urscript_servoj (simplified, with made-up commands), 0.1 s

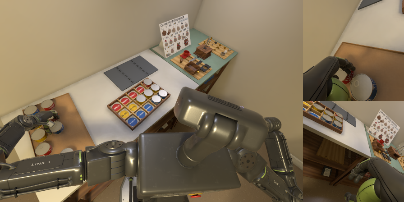R joints -48 49 64 134 88 -73 -15, 275 -398 146, 7 5 -100, 92 38 9, 28, tips 15 25 124, 24 68 125, 6 69 125, -10 40 66, -22 39 59. L joints 46 110 -80 95 129 -25 -38, 312 600 68, -2 0 -100, -100 2 2, 80, tips 15 1 124, 24 -95 126, 6 -94 125, -10 -40 66, -21 -39 59. Torso joints 458. Base. Camera -90 165 851, 59 -14 -80, -7 -99 12
right: servoj([-0.8413, 0.8493, 1.1198, 2.3370, 1.5314, -1.2770, -0.2689])
right: rq_move(180)
right: set_thumb([0.015, 0.025, 0.124])
right: set_index([0.024, 0.068, 0.125])
right: set_middle([0.006, 0.069, 0.125])
right: set_ring([-0.010, 0.040, 0.066])
right: set_little([-0.022, 0.039, 0.059])
left: servoj([0.7988, 1.9116, -1.3979, 1.6592, 2.2428, -0.4281, -0.6691])
left: rq_move(42)
left: set_thumb([0.015, 0.001, 0.124])
left: set_index([0.024, -0.095, 0.126])
left: set_middle([0.006, -0.094, 0.125])
left: set_ring([-0.010, -0.040, 0.066])
left: set_little([-0.021, -0.039, 0.059])
set_torso([0.458])
set_base([0.000, 0.000, 0.0000])

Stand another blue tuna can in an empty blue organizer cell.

right: rq_move(179)
right: set_index([0.024, 0.069, 0.125])
right: set_ring([-0.010, 0.040, 0.065])
left: servoj([0.8159, 1.8792, -1.4460, 1.6362, 2.2617, -0.3989, -0.7032])
left: rq_move(64)
left: set_thumb([0.015, -0.003, 0.124])
left: set_index([0.024, -0.091, 0.126])
left: set_middle([0.006, -0.090, 0.125])
left: set_little([-0.021, -0.039, 0.060])
set_base([0.000, 0.000, 0.0002])
